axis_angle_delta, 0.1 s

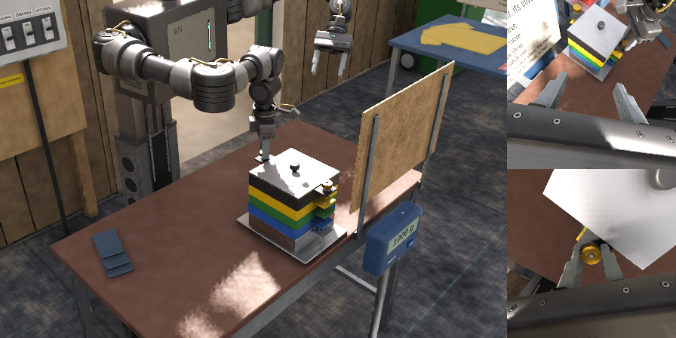R 436 -54 224, 0 2 -100, 66 -75 -2, 29. L 488 210 399, 20 -67 -71, -96 -28 0, 71. Base. Camera 1167 -1180 1049, -47 69 -55, 82 57 1

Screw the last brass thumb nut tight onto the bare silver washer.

right position: -0.1 0.0 0.0; rotation: 0.28 0.16 -0.95 2.0; gripper: 2.4
left position: 0.0 0.0 0.0; rotation: 0.04 -1.00 -0.01 0.1
base: 0.0 0.0 0.0
